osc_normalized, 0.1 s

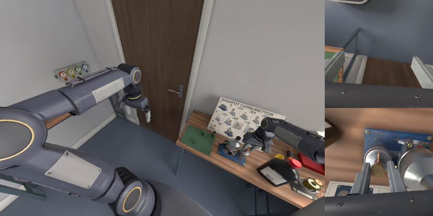R 556 -289 117, 0 -1 -100, -10 99 -1, 27. L 331 314 338, 0 0 -100, 0 100 0, 110. Base. Camera 48 36 742, 66 32 -68, 44 -90 0

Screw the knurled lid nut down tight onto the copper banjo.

[0.009, -0.031, 0.002, 0.000, 0.000, 0.000, 0.53, -0.003, 0.003, 0.000, 0.000, 0.000, 0.000, -1.00, 0.000, 0.000, 0.000]
